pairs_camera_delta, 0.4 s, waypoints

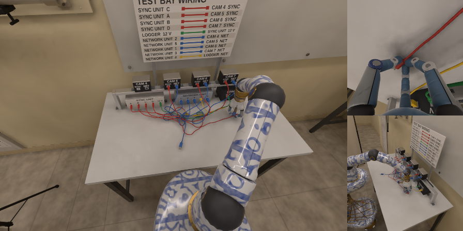R 397 -7 933, 13 60 79, -52 -64 57, 5, tips 0 -16 146, 5 5 144, -7 6 144. Base. Head -8 50. Camera 1524, 0 -64 -77

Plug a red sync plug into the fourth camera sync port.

position x=+0 y=+0 z=+0 rotation rx=+0.0 ry=+0.3 rz=+0.0 grip=+24 thumb thumb_x=+0 thumb_y=-8 thumb_z=+1 index index_x=+17 index_y=+7 index_z=+2 middle middle_x=-13 middle_y=+6 middle_z=+3 | base forward=+0 left=+0 turn_left=+0.0
